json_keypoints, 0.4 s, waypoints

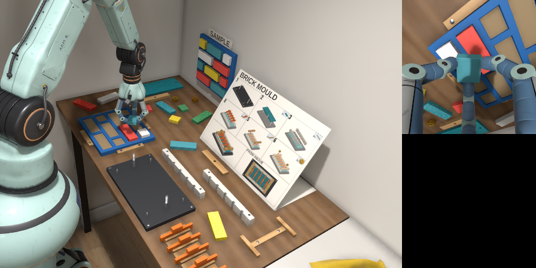R 368 220 89, 0 -1 -100, -44 90 -1, 35, tips 0 -26 146, 23 13 146, -22 12 146. Base. Camera -111 -809 844, 50 64 -58, 83 -56 9
{"arm": {"points": [367.9, 221.6, 208.6, 380.2, 195.1, 89.0, 356.0, 244.7, 88.3], "thumb": [0.0, -25.5, 146.4], "index": [22.7, 12.6, 146.2], "middle": [-22.4, 12.0, 146.1]}, "base": [0.0, 0.0, 0.000]}

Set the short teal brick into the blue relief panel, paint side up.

{"arm": {"points": [334.3, 298.0, 206.8, 347.8, 282.6, 86.8, 320.0, 312.4, 86.8], "thumb": [0.0, -22.5, 145.4], "index": [19.9, 9.8, 145.1], "middle": [-21.4, 11.9, 146.1]}, "base": [-0.4, -0.3, 0.000]}
